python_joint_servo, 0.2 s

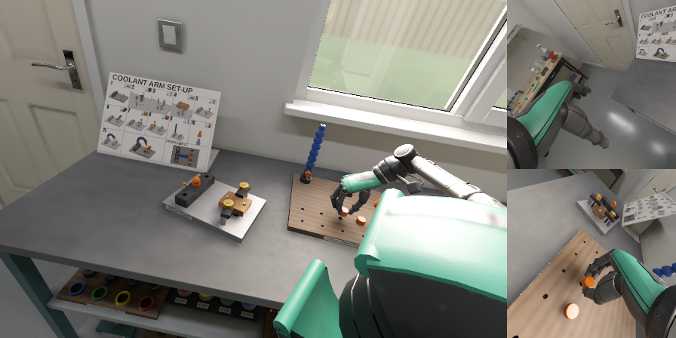R joints 114 125 -106 69 122 -81 -89, 173 -695 55, 0 0 -100, 87 49 0, 18, tips 15 27 124, 24 59 126, 6 62 125, -10 40 60, -21 39 54. L joints 121 -4 -48 55 50 -112 45, 555 -39 488, 0 0 -100, -100 0 0, 96, tips 15 12 123, 21 -106 124, 4 -106 125, -13 -107 122, -28 -104 102. Torso joints 200. Base. Head -53 26. Camera 135 -74 488, 45 -72 -53, -79 -60 14
right.servo_j([1.986, 2.183, -1.843, 1.210, 2.125, -1.406, -1.558])
right.gripper.move(0.018)
right.move_thumb(0.015, 0.027, 0.124)
right.move_index(0.024, 0.059, 0.126)
right.move_middle(0.006, 0.062, 0.125)
right.move_ring(-0.010, 0.040, 0.060)
right.move_little(-0.021, 0.039, 0.054)
left.servo_j([2.118, -0.067, -0.846, 0.959, 0.870, -1.956, 0.779])
left.gripper.move(0.096)
left.move_thumb(0.015, 0.012, 0.123)
left.move_index(0.021, -0.106, 0.124)
left.move_middle(0.004, -0.106, 0.125)
left.move_ring(-0.013, -0.107, 0.122)
left.move_little(-0.028, -0.104, 0.102)
torso.move(0.200)
base.move(0.000, 0.000, 0.000)
head.move(-0.932, 0.460)

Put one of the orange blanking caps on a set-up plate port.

right.servo_j([1.939, 2.186, -1.736, 1.251, 2.118, -1.462, -1.506])
right.gripper.move(0.003)
right.move_thumb(0.015, 0.036, 0.122)
right.move_index(0.023, 0.053, 0.124)
right.move_middle(0.006, 0.058, 0.124)
right.move_ring(-0.010, 0.041, 0.057)
right.move_little(-0.021, 0.040, 0.053)
